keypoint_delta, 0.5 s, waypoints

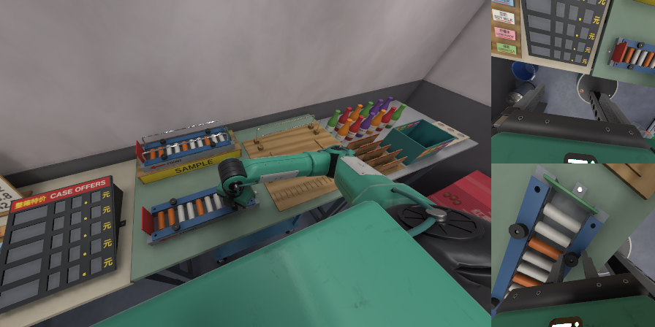R -39 582 277, 0 100 1, 89 1 -45, 32. L -494 303 45, 0 100 0, 93 0 38, 110. Base. Head -22 50. Camera 1476, 0 77 64, 100 0 0

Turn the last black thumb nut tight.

R500499500510501446492499552 L500500500499501500499500500 B500500500 E500500
